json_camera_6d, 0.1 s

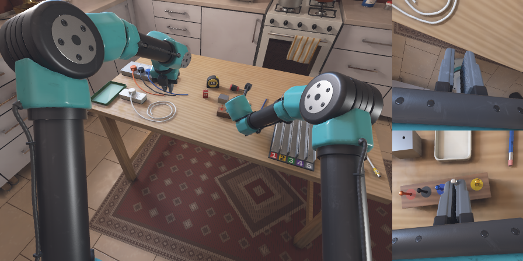R 200 -96 975, 22 -5 97, 95 22 -20, 3. L -111 -174 836, 4 50 87, 99 12 -11, 13. Camera 702, 0 -69 -72
{"right": {"position": [0.200, -0.096, 0.975], "rotation": [0.200, -0.975, -0.098, 0.955, 0.216, -0.204], "gripper": 0.003}, "left": {"position": [-0.111, -0.174, 0.836], "rotation": [0.154, -0.860, 0.487, 0.987, 0.115, -0.110], "gripper": 0.013}}

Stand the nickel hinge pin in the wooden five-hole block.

{"right": {"position": [0.200, -0.093, 0.979], "rotation": [0.199, -0.975, -0.098, 0.955, 0.215, -0.204], "gripper": 0.000}, "left": {"position": [-0.111, -0.174, 0.836], "rotation": [0.154, -0.860, 0.487, 0.987, 0.115, -0.110], "gripper": 0.013}}
